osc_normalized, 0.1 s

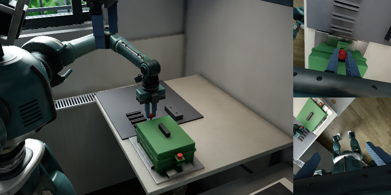R 351 -25 1410, 0 0 -100, 0 -100 0, 110. L 414 312 973, 1 0 -100, 85 52 0, 17. Base. Camera 529 -637 1597, -12 86 -49, 99 13 -1

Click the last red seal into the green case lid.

[0.000, 0.000, 0.000, 0.000, 0.000, 0.000, -1.00, 0.000, -0.001, -0.014, 0.000, 0.000, 0.000, 1.00, 0.000, 0.000, 0.000]
